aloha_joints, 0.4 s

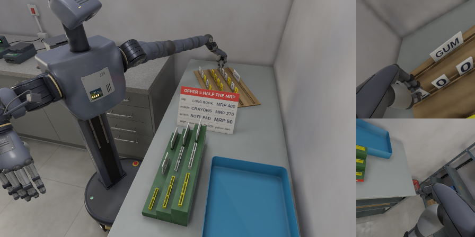R joints 115 94 -80 137 85 -92 52, 369 -359 1155, 0 0 -100, 98 -17 0, 96, tips 15 -12 123, 21 106 124, 4 106 125, -13 107 122, -28 104 102. L joints 139 113 -114 36 78 -53 -26, 152 913 909, 1 1 -100, -61 -79 -2, 0, tips 15 -40 125, 24 -54 126, 6 -55 126, -10 -40 64, -21 -39 58. Torso joints 712. Base. Camera 884 -344 1641, -51 55 -66, 74 67 -1
[2.422, 1.980, -1.991, 0.627, 1.356, -0.927, -0.452, 0.00, 0.015, -0.040, 0.125, 0.024, -0.054, 0.126, 0.006, -0.055, 0.126, -0.010, -0.040, 0.064, -0.021, -0.039, 0.058, 2.000, 1.635, -1.391, 2.397, 1.481, -1.614, 0.903, 1.00, 0.015, -0.012, 0.123, 0.021, 0.106, 0.124, 0.004, 0.106, 0.125, -0.013, 0.107, 0.122, -0.028, 0.104, 0.102, 0.712, 0.000, 0.000, 0.000]

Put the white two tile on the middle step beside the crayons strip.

[2.189, 2.051, -1.747, 0.972, 1.266, -1.071, -0.227, 0.00, 0.017, -0.056, 0.119, 0.022, -0.045, 0.123, 0.005, -0.047, 0.122, -0.010, -0.040, 0.060, -0.021, -0.039, 0.054, 2.000, 1.635, -1.391, 2.397, 1.481, -1.614, 0.903, 1.00, 0.015, -0.012, 0.123, 0.021, 0.106, 0.124, 0.004, 0.106, 0.125, -0.013, 0.107, 0.122, -0.028, 0.104, 0.102, 0.712, 0.000, 0.000, 0.000]
